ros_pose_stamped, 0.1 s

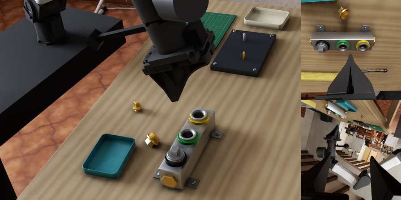R 203 -134 167, 53 81 -25, -85 48 -24, 75. L 485 163 109, 31 9 -95, -28 96 -1, 0. Camera 871 -354 606, -51 61 -61, 82 56 -12
right_pose: {position: {x: 0.2032, y: -0.1336, z: 0.1671}, orientation: {x: -0.460, y: 0.642, z: 0.224, w: 0.571}}
right_gripper: {position: 0.0750}
left_pose: {position: {x: 0.4852, y: 0.1632, z: 0.1087}, orientation: {x: -0.140, y: 0.976, z: 0.020, w: 0.163}}
left_gripper: {position: 0.0000}

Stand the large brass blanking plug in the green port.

right_pose: {position: {x: 0.2031, y: -0.1336, z: 0.1671}, orientation: {x: -0.460, y: 0.642, z: 0.224, w: 0.571}}
left_pose: {position: {x: 0.4849, y: 0.1632, z: 0.1072}, orientation: {x: -0.149, y: 0.975, z: 0.023, w: 0.165}}
left_gripper: {position: 0.0172}
